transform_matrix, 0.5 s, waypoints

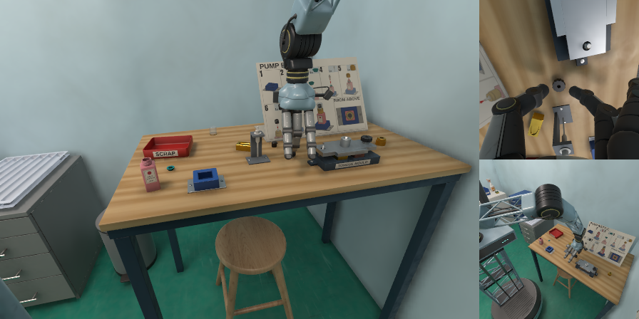R 416 631 58, 0 0 -100, -18 -98 0, 38, tips 0 -32 176, 30 123 158, 0 29 178, -30 123 158. Base. Camera 183 -10 338, 9 89 -45, 99 -12 -4
matrix: 0.983 -0.182 0.001 0.416 -0.182 -0.983 -0.002 0.631 0.001 0.002 -1.000 0.058; gripper: 0.038; thumb: 0.000 -0.032 0.176; index: 0.030 0.123 0.158; middle: 0.000 0.029 0.178; ring: -0.030 0.123 0.158
base: 0.000 0.000 0.000

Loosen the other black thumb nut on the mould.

matrix: 0.655 -0.756 0.000 0.481 -0.756 -0.655 0.001 0.618 -0.001 0.000 -1.000 0.104; index: 0.030 0.125 0.157; middle: 0.000 0.030 0.178; ring: -0.030 0.126 0.156
